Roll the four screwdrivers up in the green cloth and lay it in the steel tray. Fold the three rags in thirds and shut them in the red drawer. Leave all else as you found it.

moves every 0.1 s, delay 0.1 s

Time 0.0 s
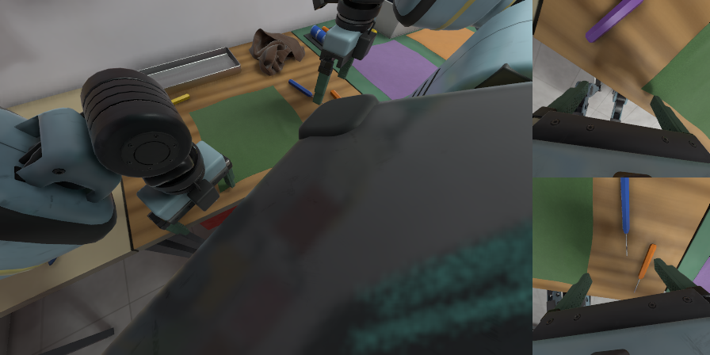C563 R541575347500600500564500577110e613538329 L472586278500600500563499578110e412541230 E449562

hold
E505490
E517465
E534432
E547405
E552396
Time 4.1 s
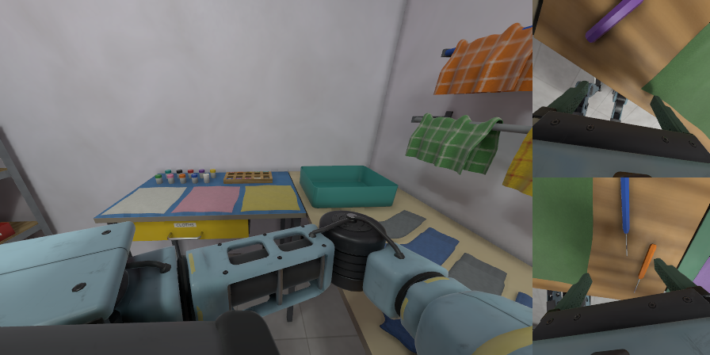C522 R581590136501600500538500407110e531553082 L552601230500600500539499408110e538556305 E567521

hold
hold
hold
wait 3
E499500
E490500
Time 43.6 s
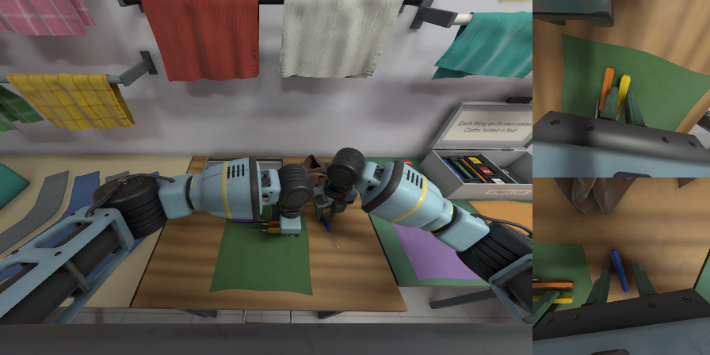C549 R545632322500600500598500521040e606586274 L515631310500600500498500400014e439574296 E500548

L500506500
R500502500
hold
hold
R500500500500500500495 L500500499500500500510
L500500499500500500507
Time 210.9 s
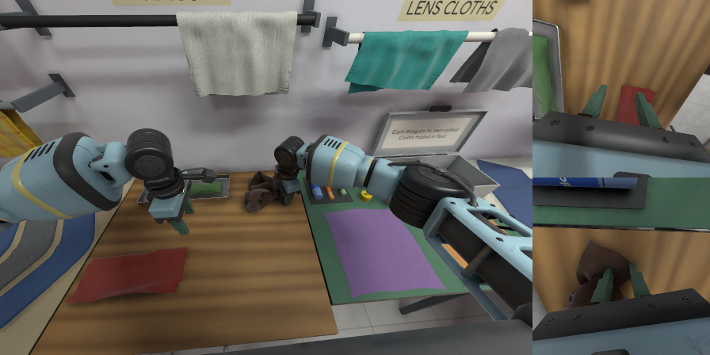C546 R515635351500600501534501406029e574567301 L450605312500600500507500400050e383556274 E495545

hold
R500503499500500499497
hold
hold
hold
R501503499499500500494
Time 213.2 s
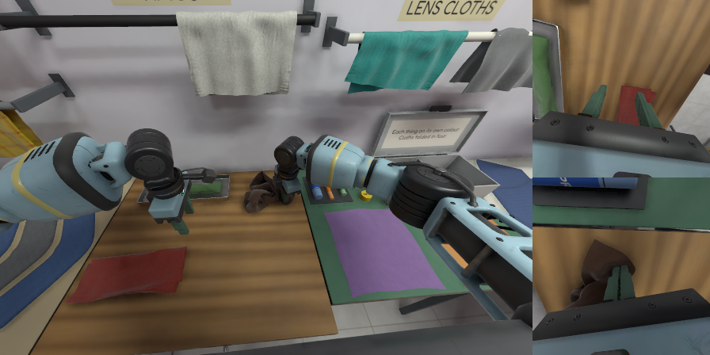C546 R515635351500600501535501406002e574567301 L450605312500600500507500400050e383556274 E495545

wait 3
R500503499
hold
hold
R499490496499493499500
R498477492499487499500e507485502
R497469492500485500500
R498469491499484500500
R498470491499484500500
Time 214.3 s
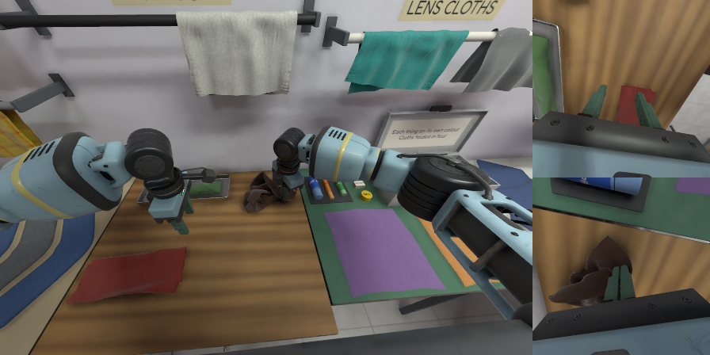C546 R515626348501600501551500414002e577563302 L450605312500600500507500400050e383556274 E495545

R498471492499484500500
R498472492499484500500
R498473493500484500500
R499475494500484500500e504484501
R500476494500484500500
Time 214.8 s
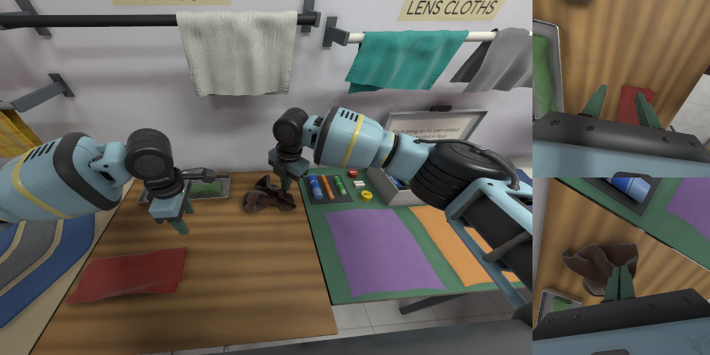C546 R514611344501600501574500433002e580556302 L450605312500600500507500400050e383556274 E495545

R500477494500484500500
R500479494500484500500
R500480495501484500500
R500481494502484500500
R500481494503483500500
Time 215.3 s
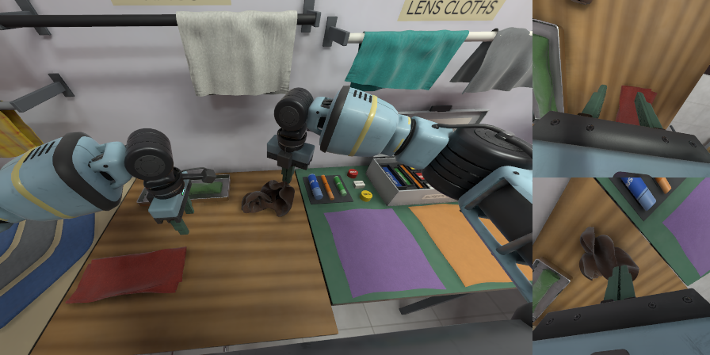C546 R514599341501600502591500458002e582549302 L450605312500600500507500400050e383556274 E495545

R501481495503483500500
R501482495504484499500
R500483494505484499500
R500484495506484499500e506488498
R500484495506484499500
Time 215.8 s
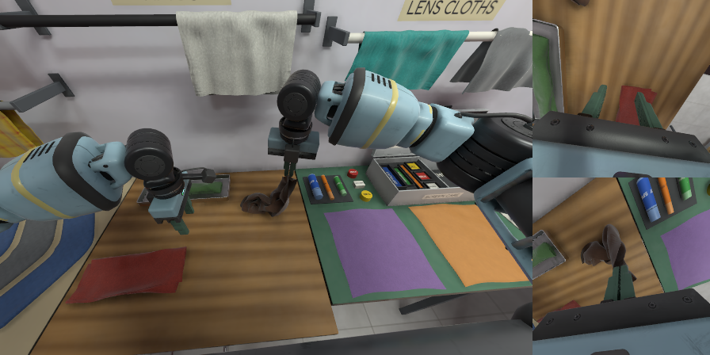C546 R514589338500599510599501487002e585544301 L450605312500600500507500400050e383556274 E495545

R500483495507483498500
R501485495507483498500
R501484496507484497500
R500484497507484497500
R500484497508484496500
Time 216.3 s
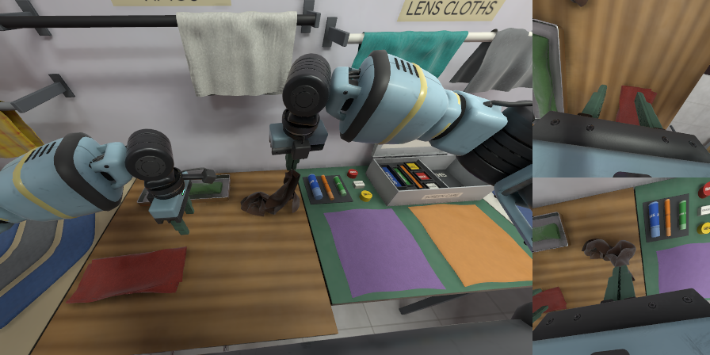C546 R514580336499597524598496521002e589538300 L450605312500600500507500400050e383557274 E495545

R500484497508485496500
R500484498508485496500
R500484498508485496500e506486496
R500483498508485495500e505486496
R500483499508485494500
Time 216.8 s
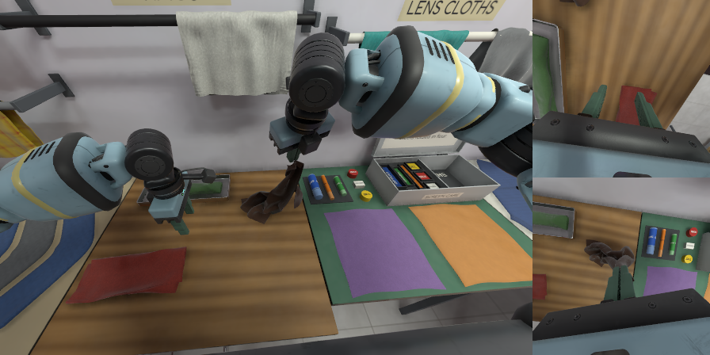C546 R515572334498593537589485543002e592533298 L450605312500600500507500400050e383556274 E495545

R500482500508485494500
R501484500508486493500
R501482500509486493500
R500482500509486493500
R500482500509487492500
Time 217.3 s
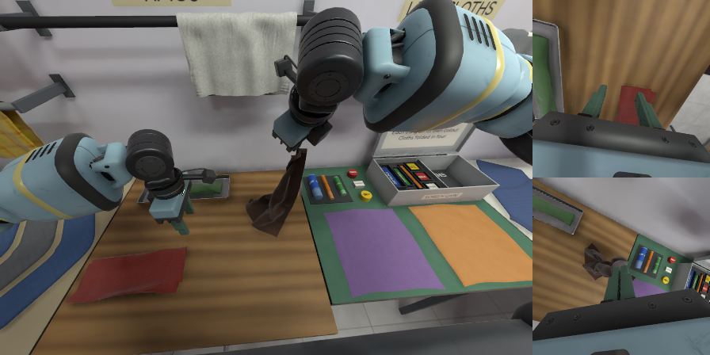C546 R515563334497586551571466562002e593528297 L450605312500600500507500400050e383557274 E495545

R501482500509487492500
R501482500510487492500
R501482500511488491500
R502482500511489491500
R502482500511489490500e503487494
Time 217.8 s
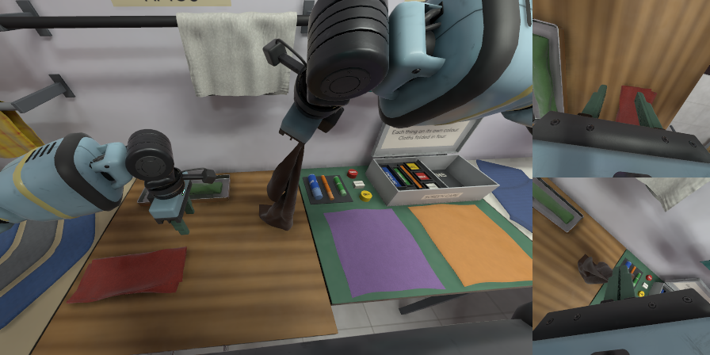C546 R515553334496576565549445567002e595523295 L450605313500600500507500400050e383557274 E495545

R502482501511489490500e503486493
R501482500512489490500
R501482500512489489500
R502481500512490489500
R502481500513491488500
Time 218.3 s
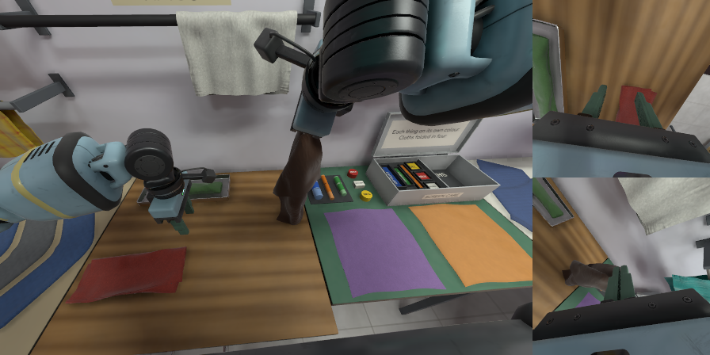C546 R516542334494559580520422559002e597515291 L450605312500600500507500400050e383556274 E495545

R502482500513492488500
R502482501513493488500
R502483500512494489500
R501489500508496493500
hold
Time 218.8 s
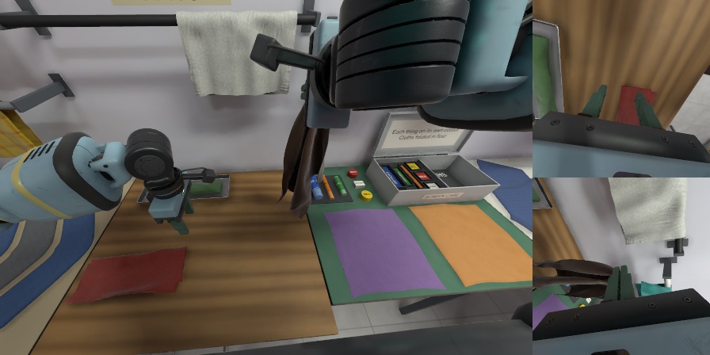C546 R517533334494543590498410543002e599512288 L450605312500600500507500400050e383556274 E495545

hold
hold
hold
hold
hold
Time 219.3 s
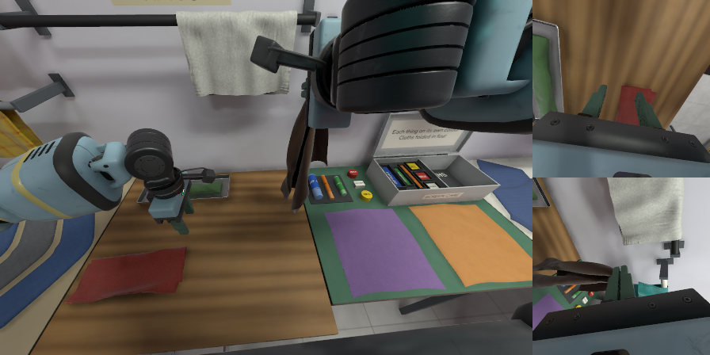C546 R517533334493542591497409542002e599511288 L450605312500600500507500400050e383556274 E495545

hold
hold
R500500500500500499500
hold
hold
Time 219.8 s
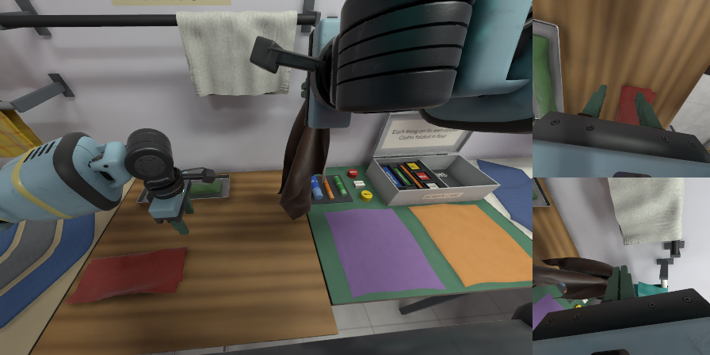C546 R517533334494542590496409542002e599511288 L450605312500600500507500400050e383556274 E495545

hold
hold
hold
hold
hold
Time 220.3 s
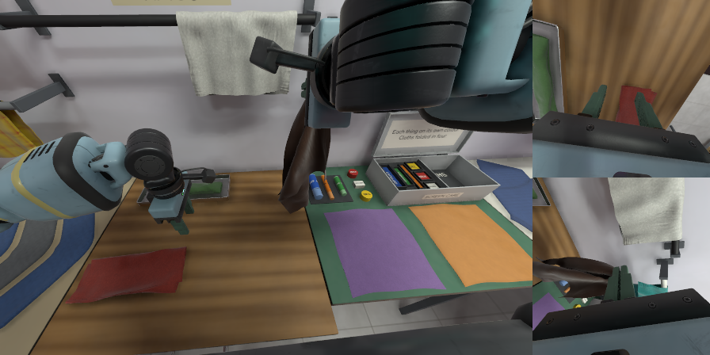C546 R517533334494542590496409542002e599511288 L450605312500600500507500400050e383556274 E495545

hold
hold
hold
hold
hold
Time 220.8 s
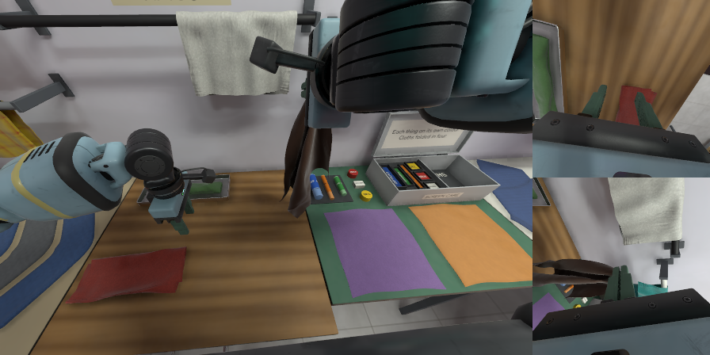C546 R517533334494542590496409542002e599511288 L450605312500600500507500400050e383556274 E495545

hold
hold
hold
hold
hold
